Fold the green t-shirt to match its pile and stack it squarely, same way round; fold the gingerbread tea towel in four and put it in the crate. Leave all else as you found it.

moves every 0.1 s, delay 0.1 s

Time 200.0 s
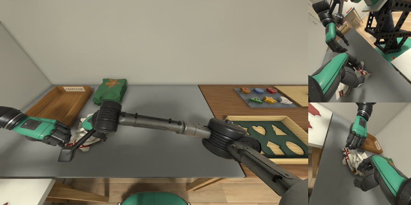C545 R447598297494600504413493549030t515524624i521569625m504569625r488570621l472572609e554574287 L404606292507600500400507507023t515471624i521434625m504431625r487431622l472429609e374537219 E500536

L501508499
L500510500
L500511500
L500511500
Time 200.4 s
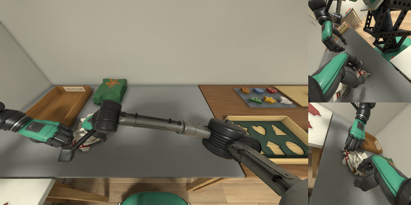C545 R447598297494600504413493549030t515524624i521569625m504569625r488570621l472572609e554574287 L404610292507600499401507507028t515474624i521432625m504432625r487431622l472429609e374537220 E500536

L500511500
L500510500
L500509500
L500506500
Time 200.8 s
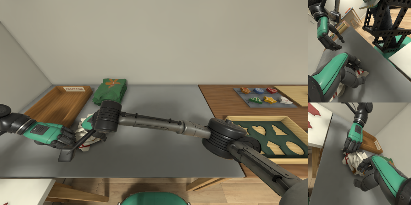C545 R447598297494600504413493549030t515524624i521569625m504569625r488570621l472572609e554574287 L404614292507600499401507507028t515475624i521432625m504432625r487431622l472429609e374537221 E500536

L500504500
hold
hold
hold
L500500500500500497500
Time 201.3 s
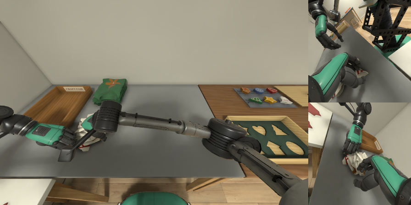C545 R447598297494600504413493549030t515524624i521569625m504569625r488570621l472572609e554574287 L404615292507600500401507507028t515475624i521432625m504432625r487431622l472429609e374538222 E500536

L499500501499500494500
L498500501499500490500
L497500501499500486500
L496500501499500484500
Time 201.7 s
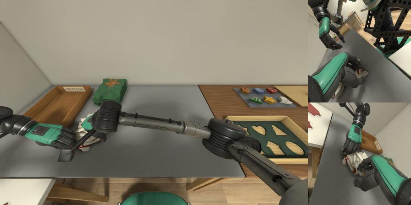C545 R447598297494600504413493549030t515524624i521569625m504569625r488570621l472572609e553574287 L404616292517598499402518507028t515475624i521432625m504432625r487431622l472429609e374538224 E500536

L497501502499500483500
L497501502498500483500
L497501502499500484500
L498501501499500488500
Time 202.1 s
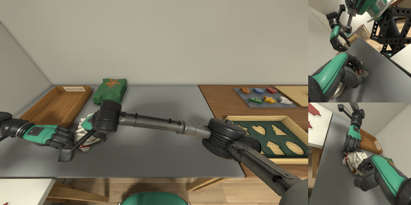C545 R447598297494600504413493549030t515524624i521569625m504569625r488570621l472572609e554574287 L403615293541591497409541507028t515475624i521432625m504432625r487431622l472429609e375540232 E500536

L499500501500500492500
hold
L500500500
hold
